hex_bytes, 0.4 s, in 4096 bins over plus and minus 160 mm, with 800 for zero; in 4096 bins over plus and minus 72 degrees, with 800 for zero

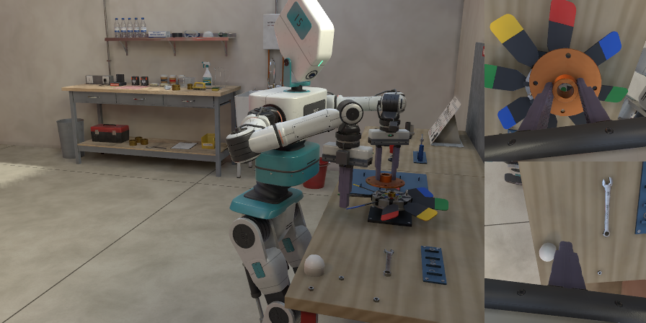R 285 467 1281, -1 100 0, 85 1 -53, 0. L 501 493 1618, 0 100 0, -100 0 1, 43. Base. Camera 651, 0 26 97, 100 1 0

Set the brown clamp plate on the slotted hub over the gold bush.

7F57F67FC800800800FF080B807800800800800BDB8E880E8AD
